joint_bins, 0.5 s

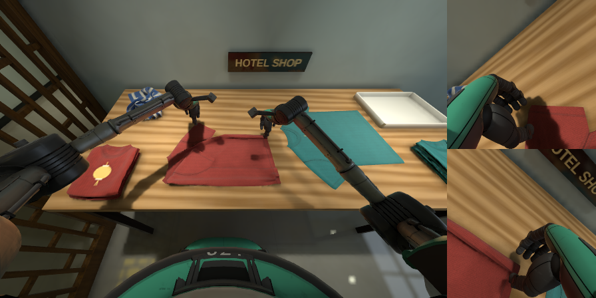R joints 34 32 -34 101 22 -76 36, 556 -173 860, 0 1 -100, 100 0 0, 32, tips 15 23 124, 21 71 125, 4 70 125, -12 71 122, -28 72 109. L joints 64 31 -67 80 35 -64 50, 630 124 862, 0 0 -100, -100 -1 0, 32, tips 14 -23 124, 21 -70 125, 4 -70 125, -12 -70 122, -28 -73 109. Torso joints 277. Base. Head 0 48. Camera 117 0 1322, 60 0 -80, 0 -100 0

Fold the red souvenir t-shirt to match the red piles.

122 127 125 121 123 141 128 85 128 128 128 128 128 128 128 128 128 128 128 128 128 128 128 122 121 126 115 121 139 129 85 128 128 128 128 128 128 128 128 128 128 128 128 128 128 128 128 128 128 128 128 128
